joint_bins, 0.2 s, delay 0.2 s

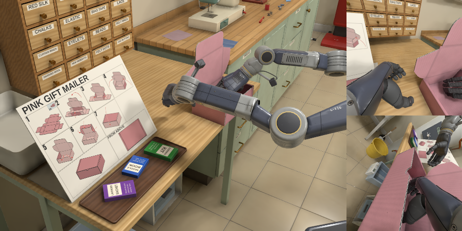R joints 15 61 -61 58 62 -51 -55, 671 -22 818, 44 -9 -89, 24 97 3, 61, tips 15 8 124, 19 83 125, 4 85 125, -12 86 122, -28 88 109. L joints 26 75 -52 29 94 -60 -6, 733 201 908, -4 -65 -76, -100 8 -2, 63, tips 15 -8 124, 21 -85 125, 4 -86 125, -13 -86 122, -27 -88 109. Torso joints 496. Base. Camera 171 1157 1554, 45 -71 -54, -84 -54 0

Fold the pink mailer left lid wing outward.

128 128 128 129 127 128 129 169 128 128 128 129 129 128 128 128 128 128 128 128 128 128 128 125 124 125 140 122 134 140 167 128 128 128 128 128 128 128 128 128 128 128 128 128 128 128 128 128 128 128
